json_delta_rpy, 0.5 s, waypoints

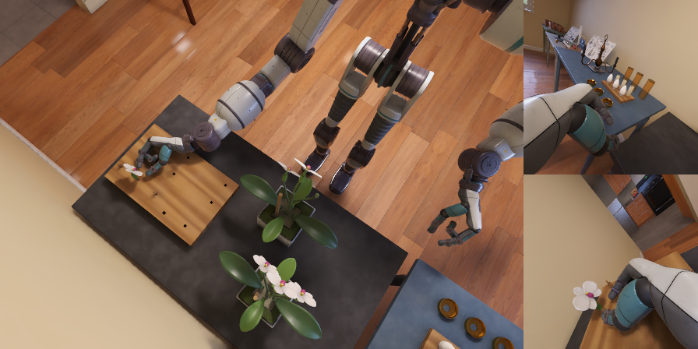R 722 -516 66, 96 -3 -27, -4 -100 -3, 12, tips 22 35 153, 23 81 154, 8 54 93. L 342 426 133, 74 -27 -62, -35 -94 -1, 12, tips 21 -35 153, 23 -81 155, 9 -54 93. Base. Camera 786 57 1147, -26 -19 -95, -59 81 0

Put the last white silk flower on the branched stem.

{"right": {"position": {"x": 40.1, "y": -3.2, "z": 2.3}, "rotation": {"roll": -0.3, "pitch": 0.4, "yaw": 0.5}, "grip": 0.11, "thumb": {"thumb_x": 0.2, "thumb_y": 0.0, "thumb_z": 0.0}, "index": {"index_x": -0.4, "index_y": 0.4, "index_z": 0.0}, "middle": {"middle_x": -0.1, "middle_y": 0.0, "middle_z": -0.1}}, "left": {"position": {"x": 0.0, "y": 0.1, "z": 0.0}, "thumb": {"thumb_x": -0.2, "thumb_y": 0.2, "thumb_z": 0.0}, "index": {"index_x": 0.0, "index_y": 0.1, "index_z": 0.0}, "middle": {"middle_x": 0.0, "middle_y": 0.0, "middle_z": 0.1}}, "base": {"forward": 0.0, "left": 0.2, "turn_left": 0.0}}
